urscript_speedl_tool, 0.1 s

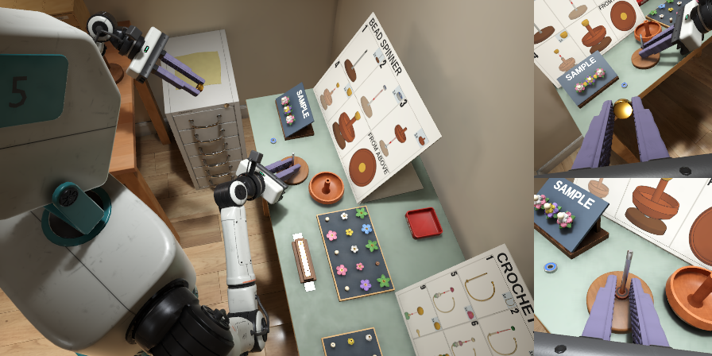R 35 976 583, 57 54 61, 73 0 -68, 18. L -212 809 731, 77 61 -19, -35 15 -93, 24. Base. Camera 1813, -3 87 49, 100 4 0

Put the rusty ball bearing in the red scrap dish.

speedl(in_tool([0.080, 0.000, -0.053, 0.00, 0.00, 0.00]), a=5) # right
rq_move(255) # right
speedl(in_tool([0.000, 0.000, 0.000, 0.00, 0.00, 0.00]), a=5) # left
rq_move(255) # left
set_base([0.000, 0.000, 0.00])
